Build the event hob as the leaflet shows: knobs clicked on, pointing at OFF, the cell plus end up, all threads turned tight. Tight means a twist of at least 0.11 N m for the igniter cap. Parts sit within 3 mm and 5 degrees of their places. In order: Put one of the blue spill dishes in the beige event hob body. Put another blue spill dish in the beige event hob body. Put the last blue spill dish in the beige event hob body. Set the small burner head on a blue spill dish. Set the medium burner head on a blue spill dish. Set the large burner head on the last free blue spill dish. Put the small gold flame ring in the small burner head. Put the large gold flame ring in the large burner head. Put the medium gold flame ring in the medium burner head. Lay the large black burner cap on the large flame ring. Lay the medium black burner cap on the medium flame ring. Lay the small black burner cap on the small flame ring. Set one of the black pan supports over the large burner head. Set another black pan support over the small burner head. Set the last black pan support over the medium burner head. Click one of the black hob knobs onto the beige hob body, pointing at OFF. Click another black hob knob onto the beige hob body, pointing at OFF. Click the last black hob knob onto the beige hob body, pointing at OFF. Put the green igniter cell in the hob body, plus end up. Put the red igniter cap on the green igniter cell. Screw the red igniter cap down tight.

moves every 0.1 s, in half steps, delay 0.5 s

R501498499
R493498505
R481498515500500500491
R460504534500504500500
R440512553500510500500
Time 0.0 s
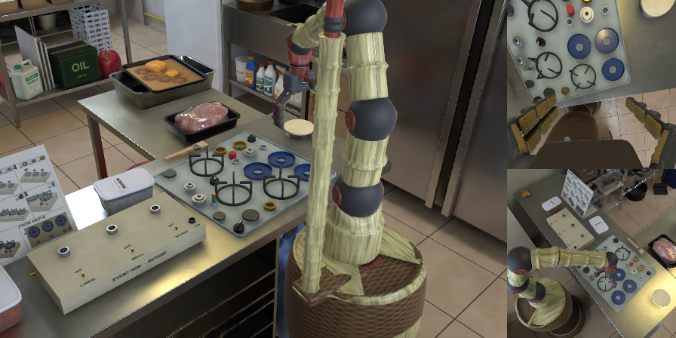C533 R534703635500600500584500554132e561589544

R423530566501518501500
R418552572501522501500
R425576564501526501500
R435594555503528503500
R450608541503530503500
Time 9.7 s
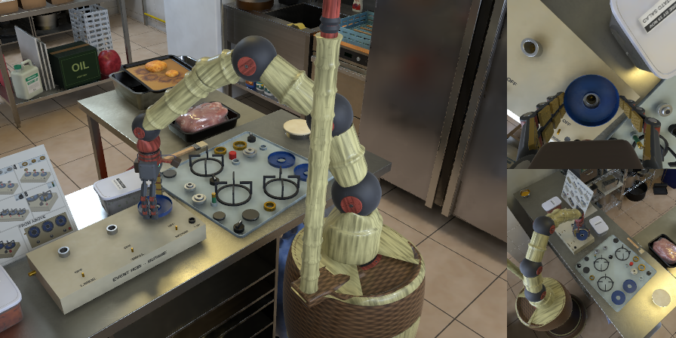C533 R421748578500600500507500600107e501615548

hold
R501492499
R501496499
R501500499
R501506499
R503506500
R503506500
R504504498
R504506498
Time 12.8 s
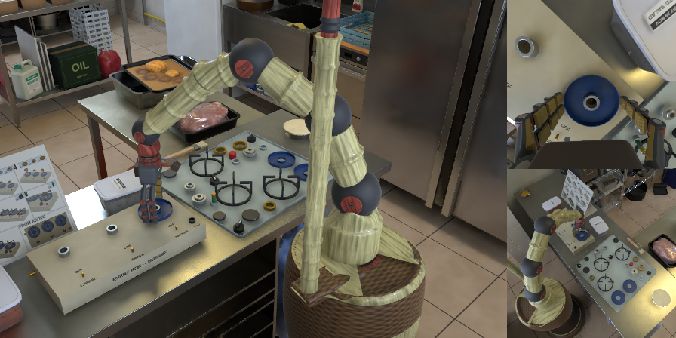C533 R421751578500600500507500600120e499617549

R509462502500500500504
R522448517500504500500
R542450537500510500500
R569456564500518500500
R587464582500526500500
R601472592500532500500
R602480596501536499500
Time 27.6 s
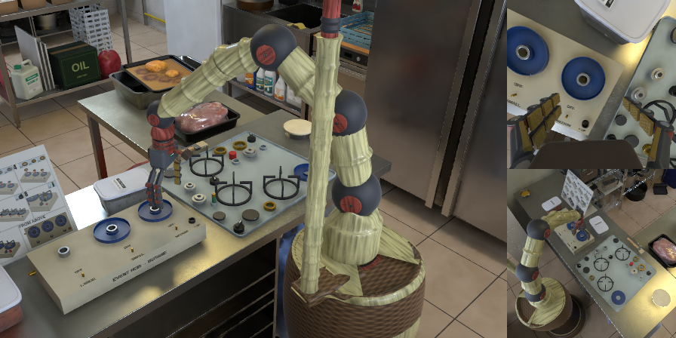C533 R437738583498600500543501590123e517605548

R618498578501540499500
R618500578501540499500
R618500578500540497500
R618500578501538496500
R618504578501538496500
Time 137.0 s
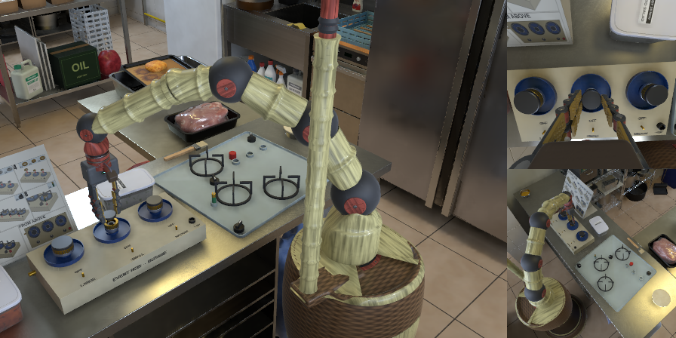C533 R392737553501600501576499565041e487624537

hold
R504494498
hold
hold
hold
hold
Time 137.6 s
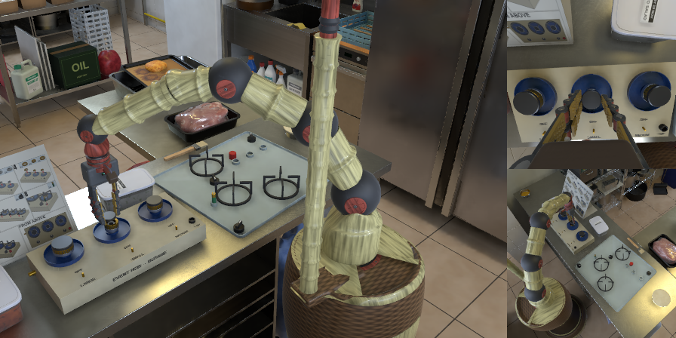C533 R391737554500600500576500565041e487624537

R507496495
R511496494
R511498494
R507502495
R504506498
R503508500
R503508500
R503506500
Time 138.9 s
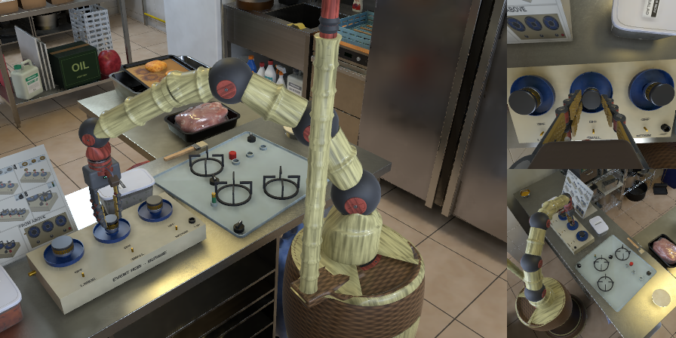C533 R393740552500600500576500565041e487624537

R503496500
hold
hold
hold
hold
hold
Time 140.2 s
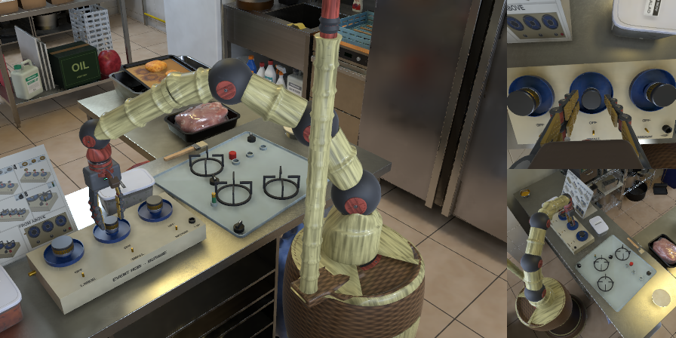C533 R393740552500600500576500565055e487625537

R600474565500516500500
R612484572500520500500
R615488575500524500500
R618492575501528499500
R615492575501530499500
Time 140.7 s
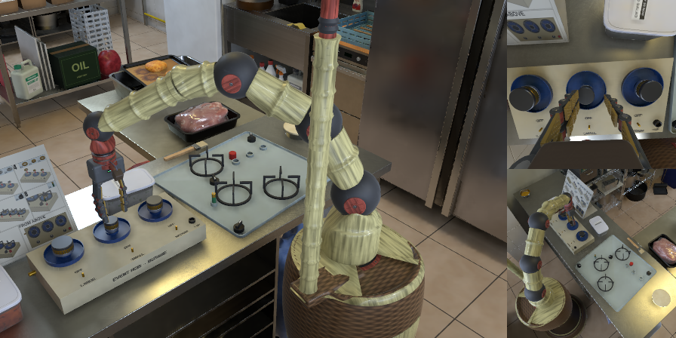C533 R399734557500600500577500563051e495617539

R615494575500530497500
R615496575500530497500
R617502576500530497500
R618504575501530499500
R618508575501530499500
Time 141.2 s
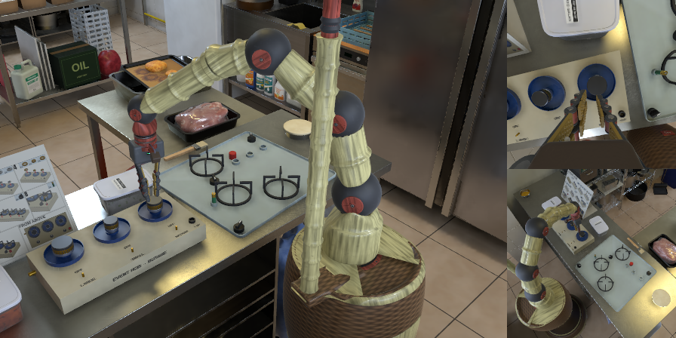C533 R426731575499600500589501546021e514606544

R615514575503528497500
R612526572503524497500
R602538569501522499500
R583550552501516499500
R558556538501510499500
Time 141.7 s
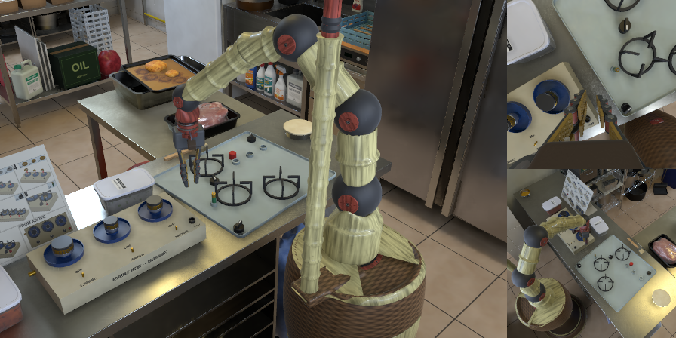C533 R455731595499600499598501522021e530601548

R531548519503506497500
R515536508
R504516501501500499500
hold
hold
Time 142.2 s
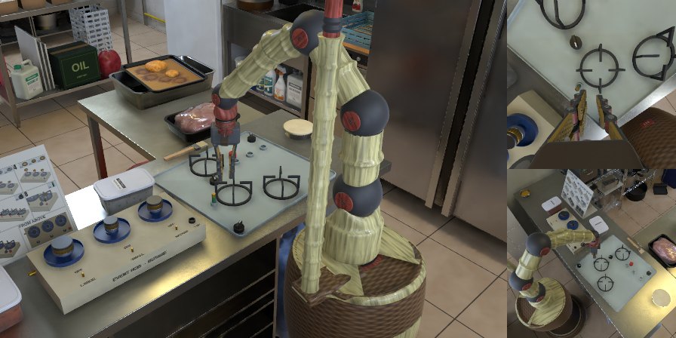C533 R479741611499600499600501503021e535603556

hold
R504506501
R503516503
R503526503
R503528503500500500480
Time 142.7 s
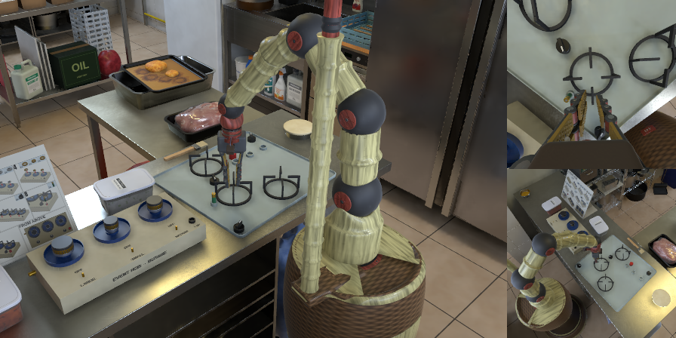C533 R481747613500600500600500501021e534604558

R503524500
R504516498
R503506500501500501500
hold
R503496500
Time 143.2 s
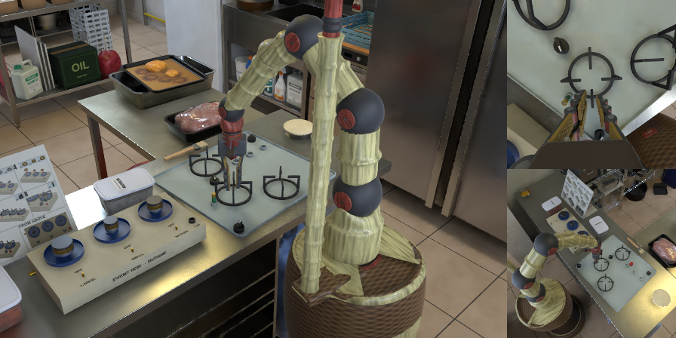C533 R481752613500600500600500501021e532607561

hold
hold
R501476499
R501452499
R501414499
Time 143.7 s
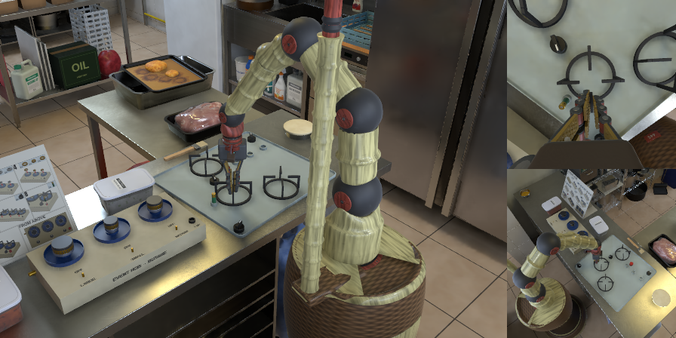C533 R482755613500600500600500501006e531608561

R501386496
R489366488
R473366479
R451390462500502500500
R430422446
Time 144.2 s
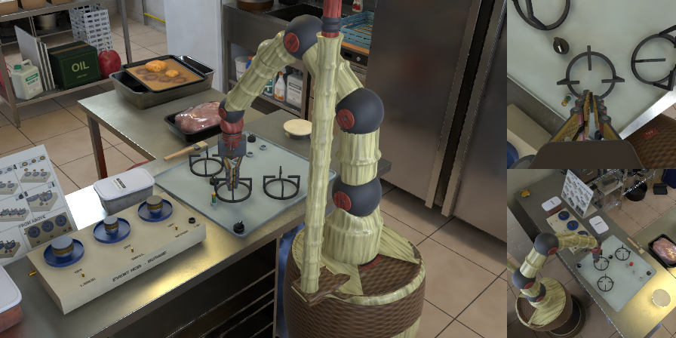C533 R481747613500600500600500501006e534604558

R409458428
R396480419499502501500
R390494410
R388494409500502503500
R389496408500502503500
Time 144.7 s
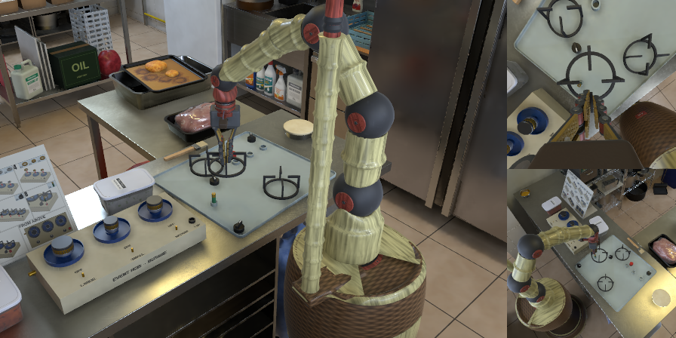C533 R473719606500600500600500500006e540596546

R391496409500504503500
R390496410
R387494411499502501500
R388494409499502501500
R387496408
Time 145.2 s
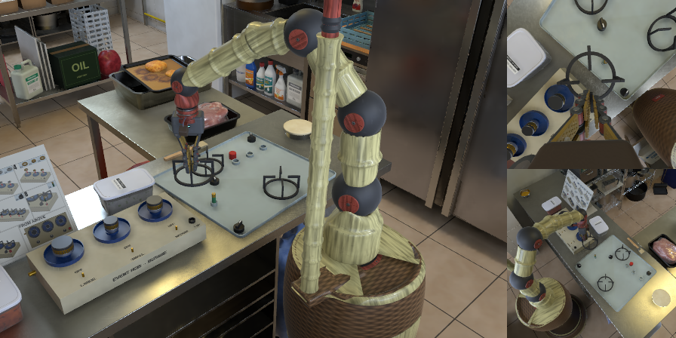C533 R445718584501600501600499499006e528598542

R388498409499504504500
R388498409
R388498409
R388498409500502503500
R388502409
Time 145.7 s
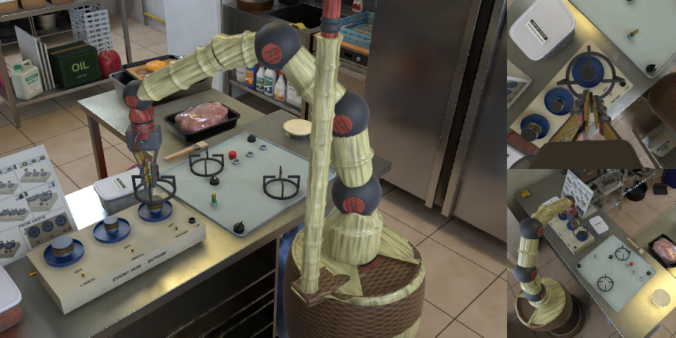C533 R417718561502600500600498496006e510606537

R390504410500502503500
R393508413500502503500
R399510418
R416516431
R439522448
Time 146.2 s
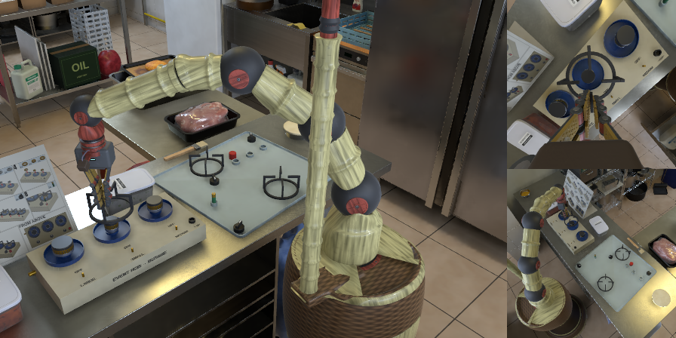C533 R388718538501600500600499494006e489619530

R467532471
R489540488
R501540499500502503500
R504532501
R504516501
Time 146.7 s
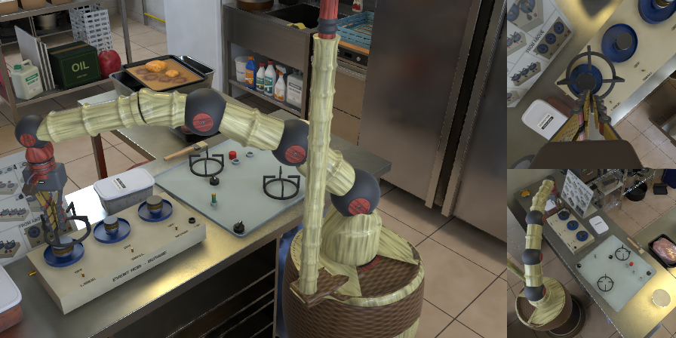C533 R365723519501600500600499493006e470641522

hold
hold
hold
hold
hold
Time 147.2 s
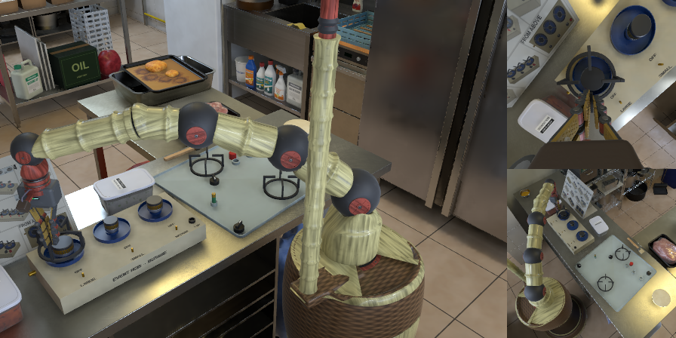C533 R363733518500600500600500492006e468645521

hold
R506494500
hold
hold
hold
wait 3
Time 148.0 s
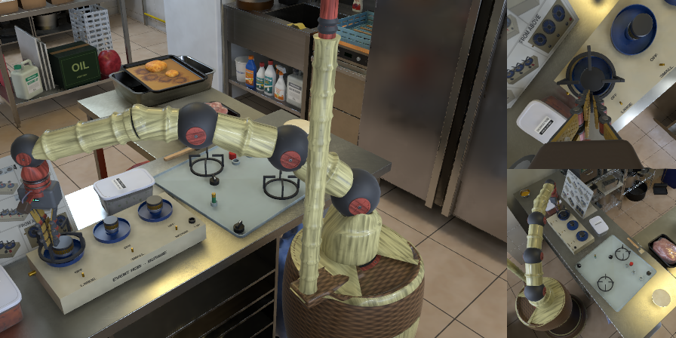C533 R363733518500600500600500492006e468645521

R507496498
R510498498
R510500498
R507502498
R506506500
R503508500
R503506500
R506504500
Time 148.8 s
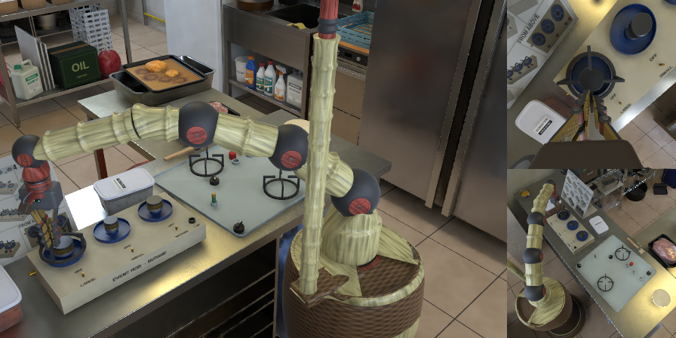C533 R364733518500600500600500492006e469644521

R506502500
R506502500
R504504498
R504506498
R503504500
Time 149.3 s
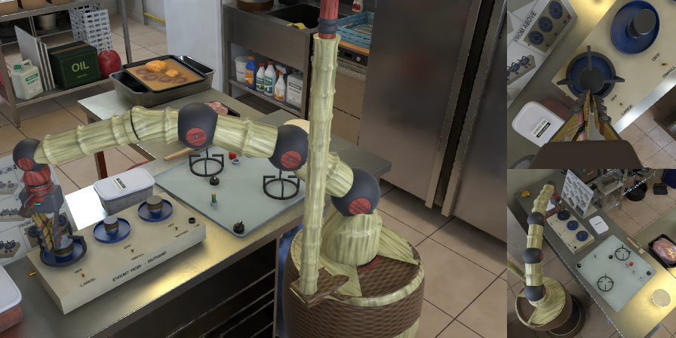C533 R363736518500600500600500492006e468646521

R504498501
hold
hold
hold
R504498498500500500510
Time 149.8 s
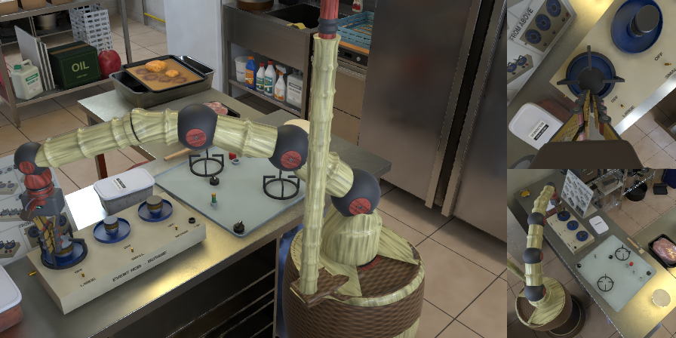C533 R363738518500600500600500492006e468646521

R504496498
hold
hold
hold
hold
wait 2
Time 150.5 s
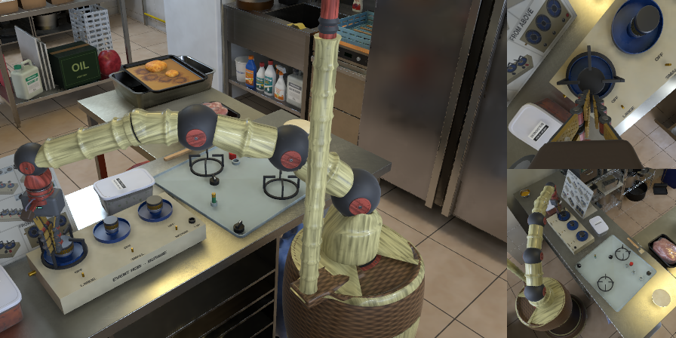C533 R364738518500600500600500493009e468647521

R504480501
R509462505500500500504
R521448527
R540450551
R560458583
R573464602500498500500
R581474614
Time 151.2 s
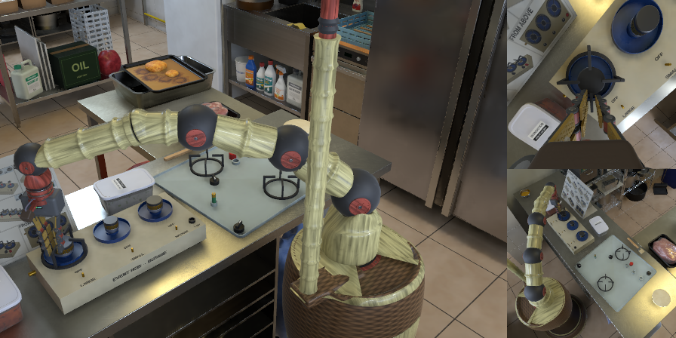C533 R364737518500600500600500493016e468645521

R579480616500498500500
R579486616
R579488616501498499500
R582488615
R581490617501496499500
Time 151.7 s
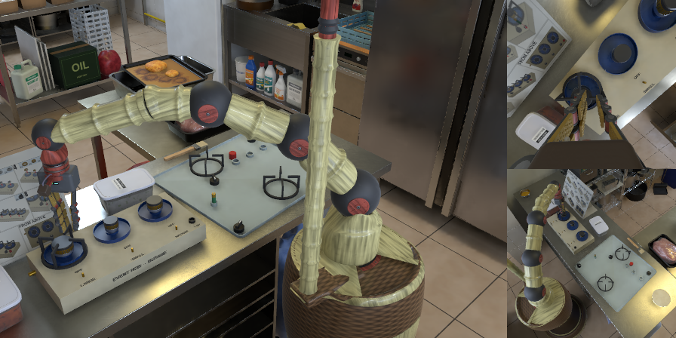C533 R376727536500600500600500493020e480629531

R582492618
R581494617501496499500
R581496617
R581496617501498499500
R581498617501498499500
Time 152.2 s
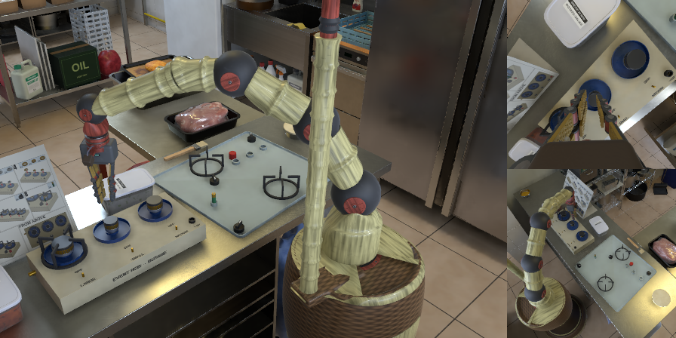C533 R395724565499600500600501495020e494618543

R581500617
R581504617501498499500
R581504617503496500500
R582508615
R581512614
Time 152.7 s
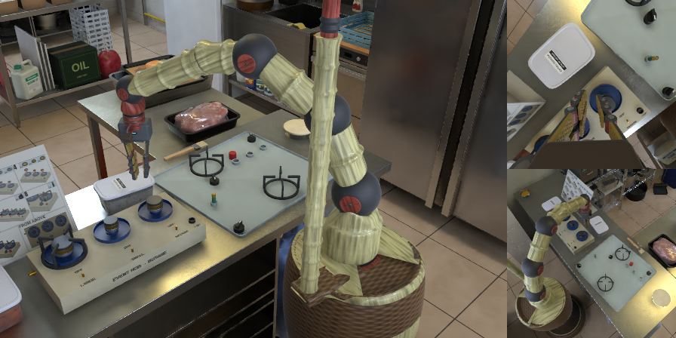C533 R414724596499600499600501497020e504614555

R579520616501498499500
R578528614
R575540609501498499500
R569550601
R554560577503498500500
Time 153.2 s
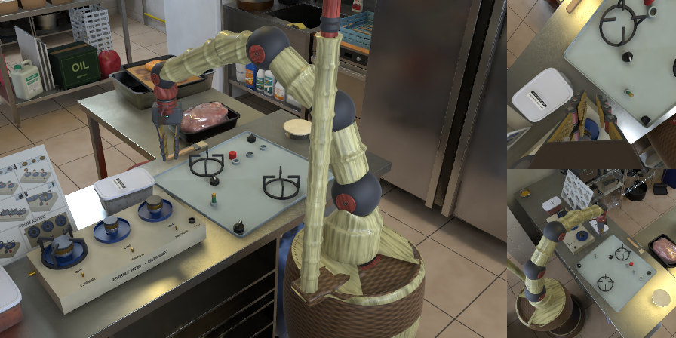C533 R434726625499600500600501500020e512615568

R539564553
R520554526
R508538509
R503518500
hold
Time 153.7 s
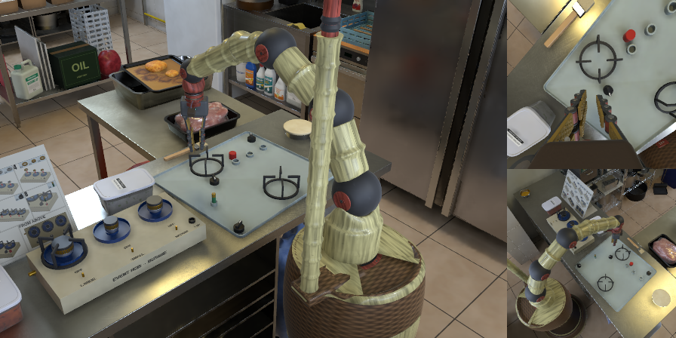C533 R451736653500600499600500501020e515623583

hold
hold
hold
R501498499
R500498497
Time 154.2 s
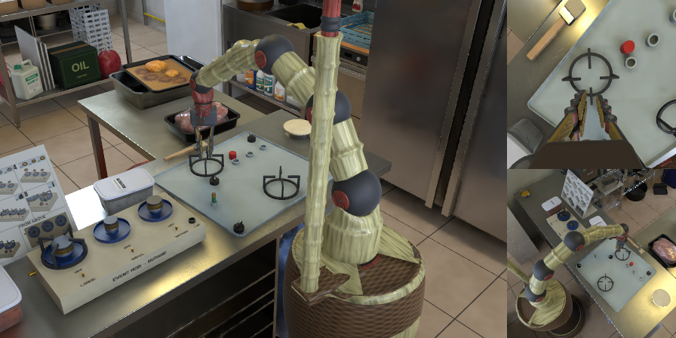C533 R455747658500600500600500502020e515627587

hold
hold
hold
R501504501
R500512503
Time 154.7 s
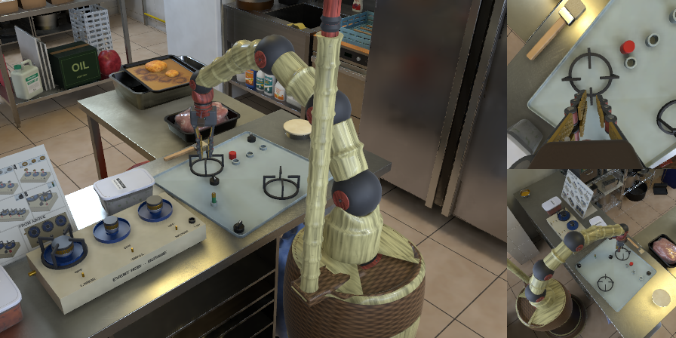C533 R455747658500600500600500502020e515627587

R501522501
R501526501500500500480
R503522500
R503514500
hold
hold
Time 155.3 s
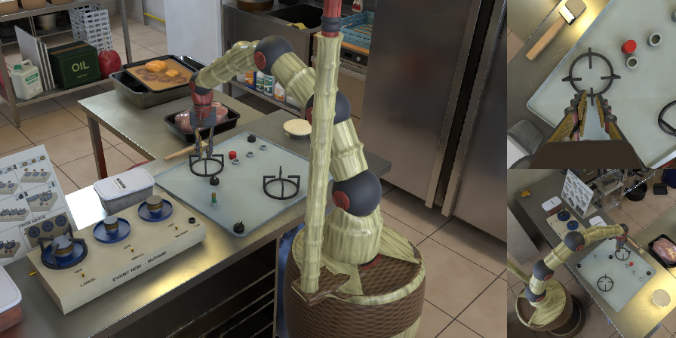C533 R454749658500600500600500502020e514629588

hold
hold
hold
hold
hold
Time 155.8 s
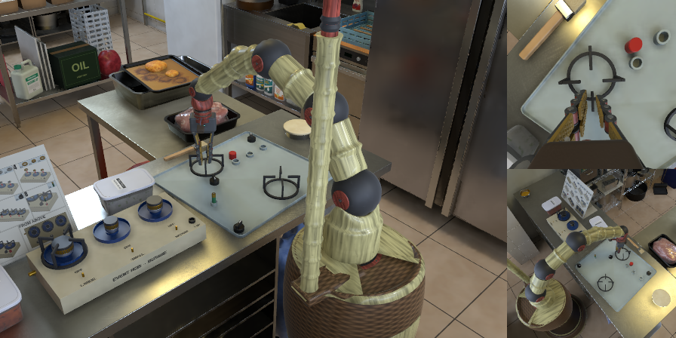C533 R454754659500600500600500502014e513631588

hold
R501478499
R501456496
R496420486
R488394471
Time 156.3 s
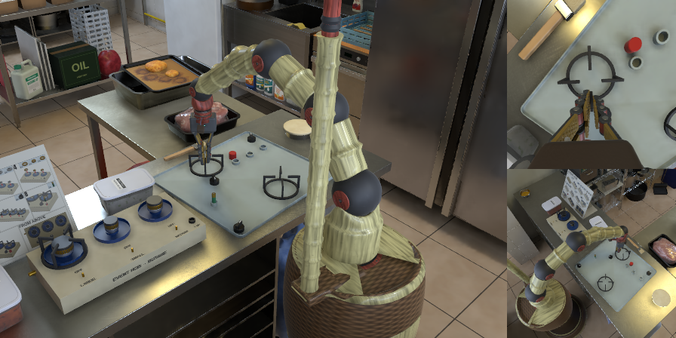C533 R454754659500600500600500502006e513631588

R474384445500502500500
R461394423
R449414404500502500500
R442430393500502500500
R439448382500504500500
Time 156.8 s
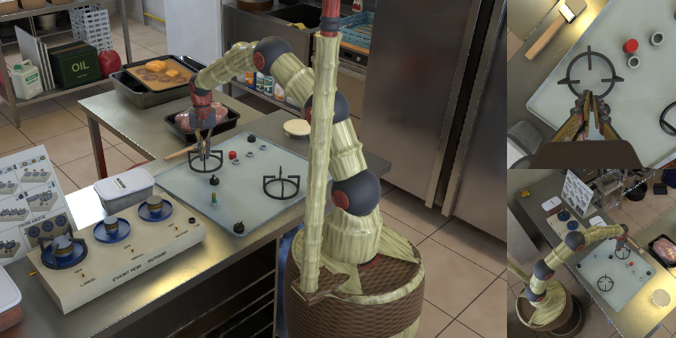C533 R453745657500600500600500502006e515624584

R439460379
R437472378499502501500
R436480376499504501500
R434486375
R434492375
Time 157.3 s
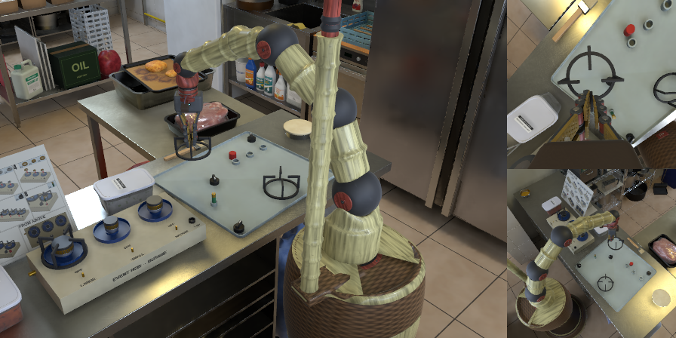C533 R442723635500600500600500500006e515613568

R436494376499502501500
R437496375499504501500
R437496375499504501500
R437498375
R436502376499502501500
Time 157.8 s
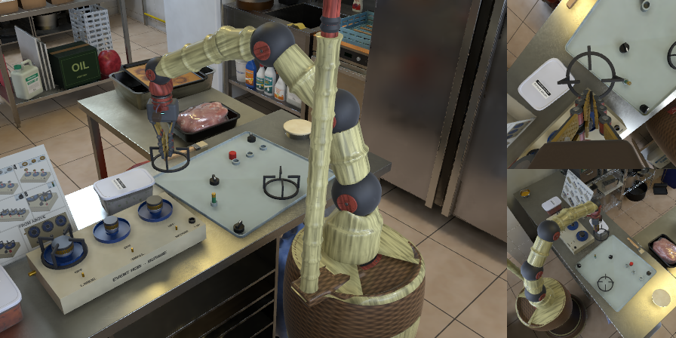C533 R425718604500600501600500497006e510609554

R436504376
R437508381499502501500
R441510389
R453516408499502501500
R467522431
